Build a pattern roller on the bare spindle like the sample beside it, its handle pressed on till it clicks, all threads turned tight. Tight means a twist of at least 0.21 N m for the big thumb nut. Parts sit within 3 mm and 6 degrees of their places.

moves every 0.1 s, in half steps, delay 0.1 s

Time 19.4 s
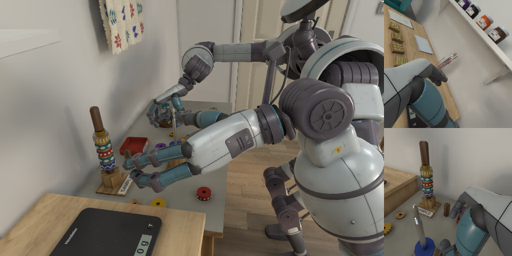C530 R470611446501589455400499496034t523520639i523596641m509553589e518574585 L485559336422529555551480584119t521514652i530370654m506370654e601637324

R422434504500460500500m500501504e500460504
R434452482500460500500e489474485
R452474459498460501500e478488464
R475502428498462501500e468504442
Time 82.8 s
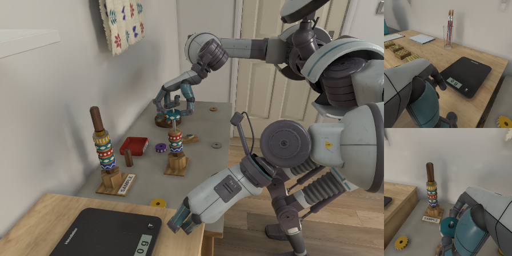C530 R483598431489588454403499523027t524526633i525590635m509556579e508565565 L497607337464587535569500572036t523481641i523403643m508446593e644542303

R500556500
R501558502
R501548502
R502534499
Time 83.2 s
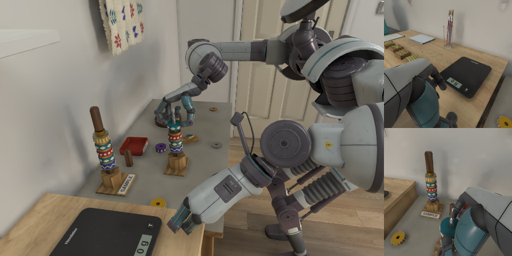C530 R483609431489588454403500523027t524526633i525590635m509556579e508572566 L497607337464587535569500572036t523481641i523403643m508446593e644542303

R500514500
R502506499
hold
hold
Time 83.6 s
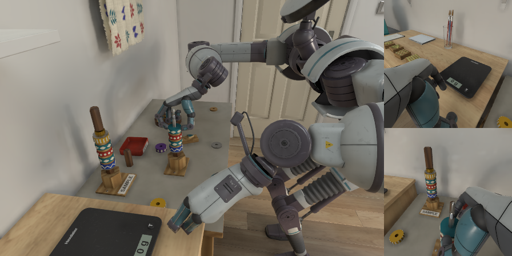C530 R483611431488588453403499523027t524526633i525590635m509556579e508573566 L497607337464587535569500572036t523481641i523403643m508446593e644542303

hold
R500504500t500504499i501496499
R500502500t499500500i500499500
Rt500499500i500501500e500492500
R499500503
R503496512t500499500
R508490527t500498500i500501501
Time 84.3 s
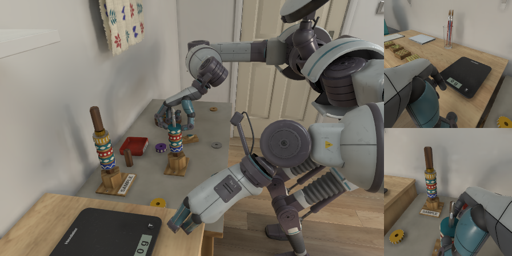C530 R483611432489588454403499523029t524525633i525592635m509556579e509572566 L497607337464587535569500572036t523481641i523403643m508446593e644542303

R514480553500496500500t500495505i498503506
R521476577500492500500t500495506i498504507e538484586
R527482595500484500500t498498504i499502504m500499505e558486614
R532496604502476499500t499500502m500500507e577492634
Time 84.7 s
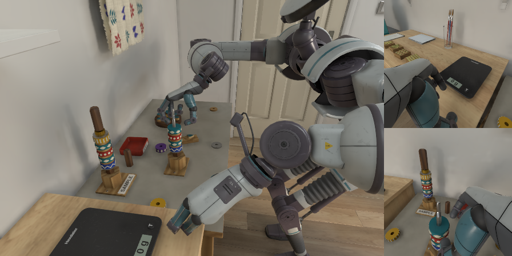C530 R486607443490588453402499519036t524520638i523596641m509556579e516570582 L497607337464587535570499572036t523481641i523403643m508446593e644542303

R531508607502468499500m500500507e595502641
R531516607502464499500t499500500m500500507e609504637
R532518604502464499500t500500499m500499506e617502631
R533520604502464499500m500499505e623498621
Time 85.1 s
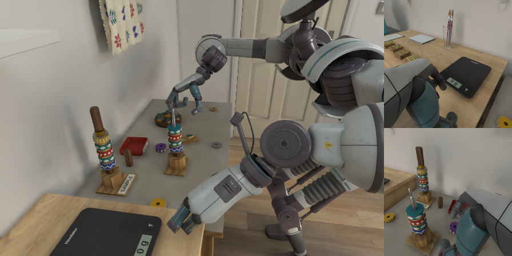C530 R493609464500589454400499498034t523520639i523596641m509555589e536570608 L497607337464587535570500572036t523481641i523403643m508446593e644542304

R532522604502462499500e628496608
R532522604501462497500t500500501m500500502e632494597
R532520604501462497500e630492583
R532520604501464497500e623488568
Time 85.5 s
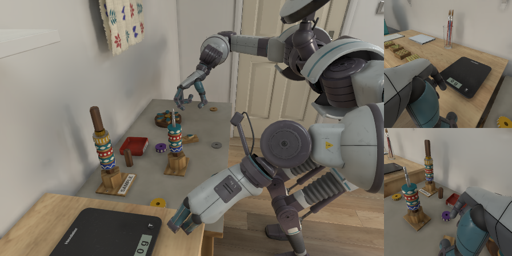C530 R500613485511589456404499473034t523520639i523596641m509554593e561569628 L497607337464587535569500572036t523481641i523403643m508446593e645542303

R532522604502466499500
R532522604502470499500
R533524604
R535528603
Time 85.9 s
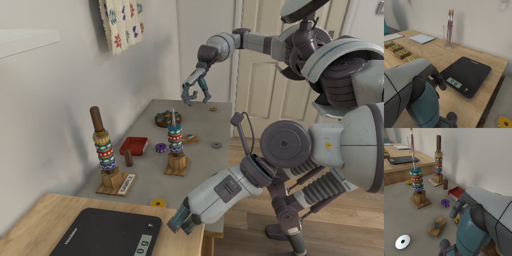C530 R507617506520590461412499453034t523520639i523596641m509554593e585568638 L497607337464587535569500572036t523481641i523403643m508446593e645542303

R540530603501508497500
R542532602501520497500
R543532601502528499500
R543534601502532499500
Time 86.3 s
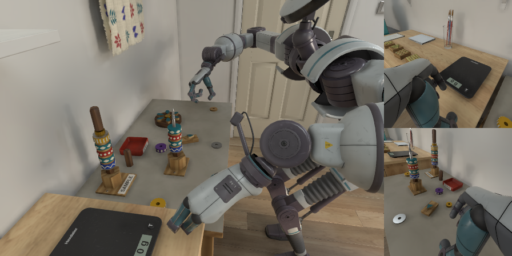C530 R514623526518590460408500460034t523520639i523596641m509554593e612567643 L497607337464587535570500572036t523481641i523403643m508446593e644542304

R543534599500532500500
R543534599500532500500e632480493
R543534599502530499500e626480487
R541538596502530499500e615484481
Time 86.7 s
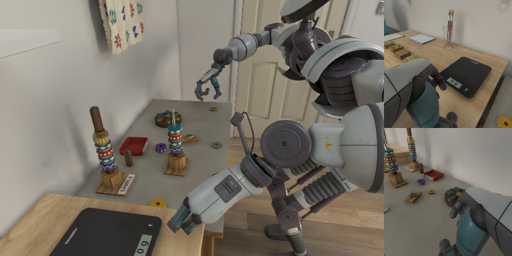C530 R522630546508590457402500481034t523520639i523596641m509554593e639562642 L497607337464587535569500572036t523481641i523403643m508446593e644542303

R535550583502526499500
R528560564500522500500
R516554539500512500500
R508542516
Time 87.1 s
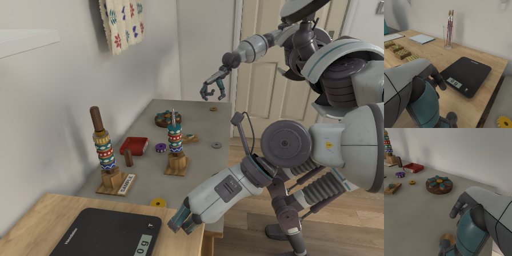C530 R529640561501590456400500498034t523520639i523596641m509554593e652559639 L497607337464587535569500572036t523481641i523403643m508446593e645543304

R499522503
hold
R500500500
hold
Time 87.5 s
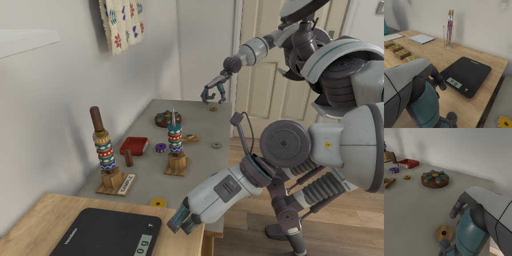C530 R529644563501590456400500499034t523520639i523596641m509554593e651559639 L497607337464587535569500572036t523481641i523403643m508446593e644543304

hold
R499508494
R498518487
R499526485
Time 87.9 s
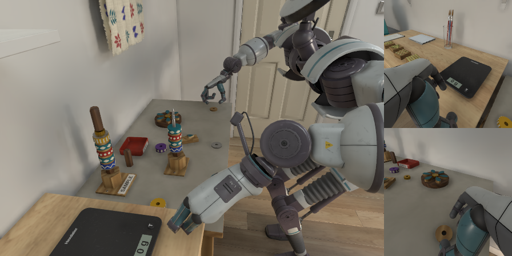C530 R529645562501590456400500499034t523520639i523596641m509554593e650559640 L497607337464587535569500572036t523481641i523403643m508446593e644543304

R500530487
R501528493
R501522497
R500514500
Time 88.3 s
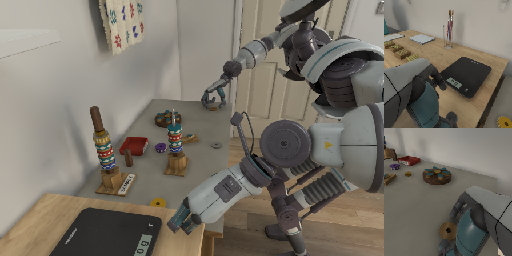C530 R529651560501590456400500499034t523520639i523596641m509554593e646561640 L497607337464587535569500572036t523481641i523403643m508446593e644543304

hold
hold
R500502500t500502496i500499497
R500504500t501505494i501496494
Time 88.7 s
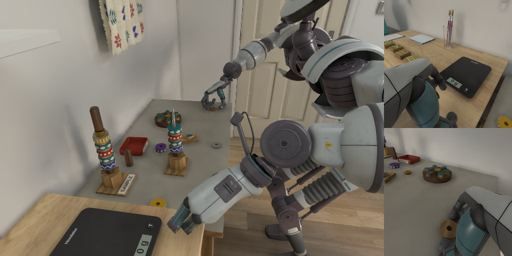C530 R529652560501590456400500499034t523521639i523595640m509554593e646561641 L497607337464587535569500572036t523481641i523403643m508446593e644543304

R499504498i501495495
R499504498t501504497i501495497
Rt500502499i500496499
Rt500502500i501495500
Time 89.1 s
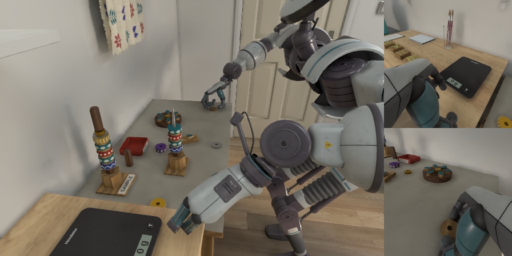C530 R529653559501590456400500499025t524526633i525589635m509554593e645561641 L497607337464587535569500572036t523481641i523403643m508446593e644543304

Ri501495500
Rt500504500i500495500
Rt500505500i500495500
R500498500t500501499i500499499
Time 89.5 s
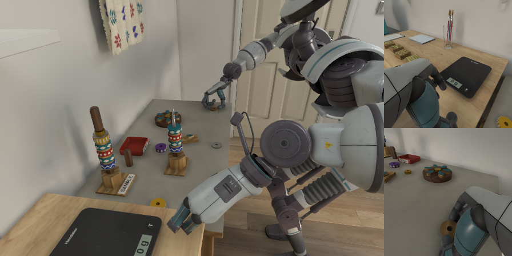C530 R529652559501590456400500499022t524527634i525585635m509554593e645561641 L497607337464587535569500572036t523481641i523403643m508446593e644543304

R500490500t501504498i501496498m500500497
R499478498t500506497i501494497m500499496
R497466493500498500500t500507498i501493498e511500499
R493458481500494500500t500506498m500500496e500506500
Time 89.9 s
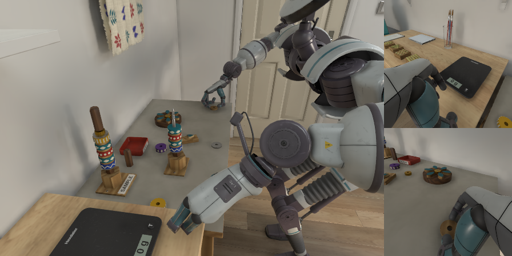C530 R529649559501590456400500498021t524528634i525586635m509553589e647561640 L497607337464587535569500572036t523481641i523403643m508446593e644542304

R483454459500484500500m500500496
R473452438500474500500i501492497m500500496
R465448421500468500500m500500496
R461444412500466500500
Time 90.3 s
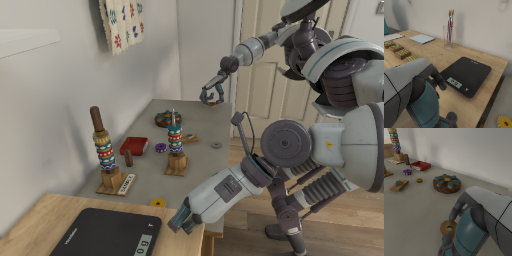C530 R525639548507590457401500483021t524528634i525586635m509554585e637563642 L497607337464587535569500572036t523481641i523403643m508446593e644542303

R461440408500464500500m500500496
R461438408500464500500
R461440408499464498500m500501497
R461440408497464499500e367506490
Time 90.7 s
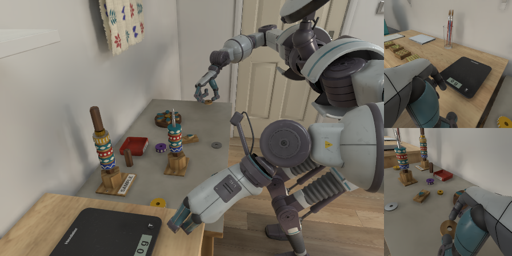C530 R518627530518590461409501460021t524528634i525586635m509554581e613567643 L497607337465587535569500572036t523481641i523403643m508446593e644542303

R461440408498462501500e365500482
R461440408498464501500m500501499
R463442407500468500500
R461442408500472500500
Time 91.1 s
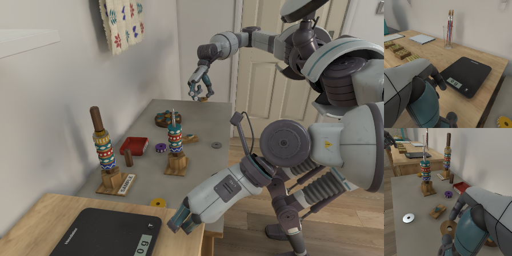C530 R510615512527590466421501438022t524528634i525586635m509555579e586567638 L497607337465587535569500572036t523481641i523403643m508446593e644542303

R462446405e379486455
R464450404497498499500e395480455
R467454403498514501500e408474455
R469458402498526501500e412472449
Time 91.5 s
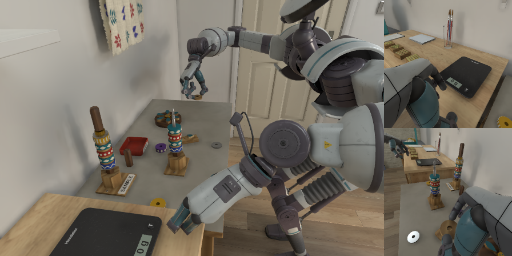C530 R503605493529590467424501435022t524528634i525586635m509555579e563563629 L497607337465587535569500572036t523481641i523403643m508446593e644542303

R468460400498534501500e411470443
R468462400498538501500e410468436
R468462400501538502500e409460430
R468460400501538502500
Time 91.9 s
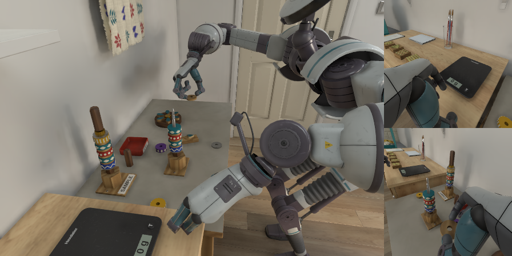C530 R497597472521590461411501455022t524528634i525586635m509555579e545556616 L497607337465587535569500572036t523481641i523403643m508446593e644543304

R468458400499538503500
R468464400499538503500
R467462398499538503500e414458393
R466464399501538502500e418452384
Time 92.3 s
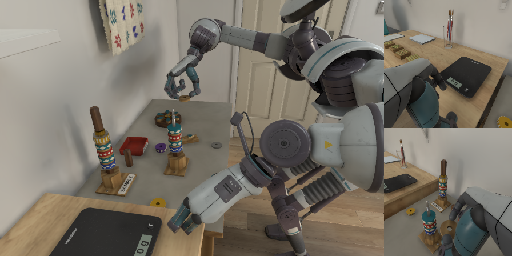C530 R490589452510590457402501478022t524528634i525586635m509555579e527549597 L497607337465587535569500572036t523481641i523403643m508446593e644542303

R469474402501532502500e428458381
R471486410501526502500e440474391
R476498434499516503500e460488419
R483506459499508503500e476498449
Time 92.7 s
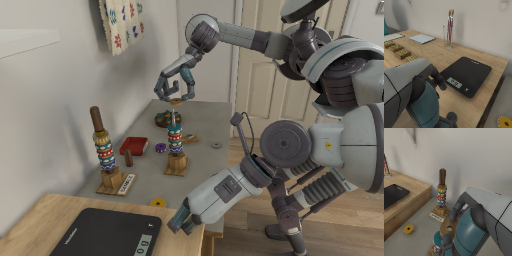C530 R484586434503590456400501496022t524528634i525586635m509555579e515542576 L497607337465587535569499572036t523481641i523403643m508446593e644542303

R491506482e490500478
hold
hold
hold
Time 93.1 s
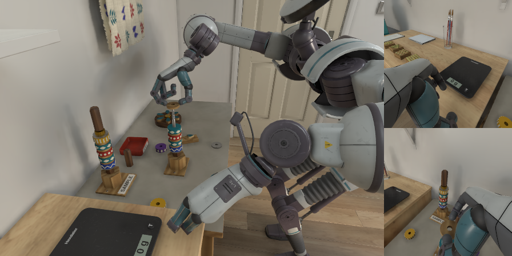C530 R483586432501590456400500497022t524528634i525586635m509555579e513542573 L497607337464587535569500572036t523481641i523403643m508446593e644542303

hold
R499508503497500499500
R499514503496500500500
R499526503
R500532500
